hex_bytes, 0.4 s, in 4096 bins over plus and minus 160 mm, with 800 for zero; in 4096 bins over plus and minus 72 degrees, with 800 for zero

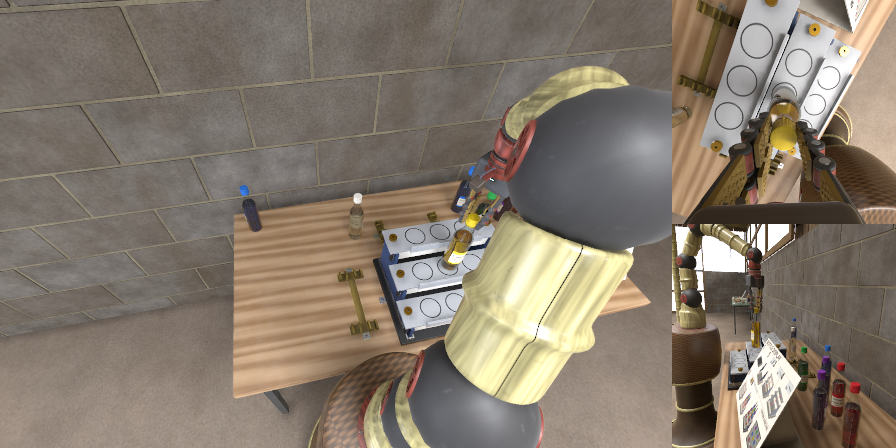R 351 590 502, 0 100 1, 62 1 -79, 27. Base. Camera 1714, 0 77 63, 100 0 0

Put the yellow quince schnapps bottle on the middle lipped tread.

80C80081F800800800E13800800800
